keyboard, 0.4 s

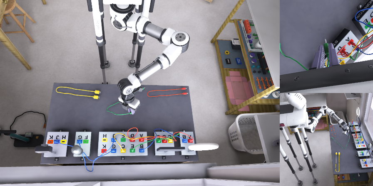R 60 1058 332, 19 94 -27, 80 -31 -52, 12. Base. Camera 1980, 9 92 39, 99 -10 0

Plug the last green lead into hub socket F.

> a24 r12 s74 k15 q14 j14 x12
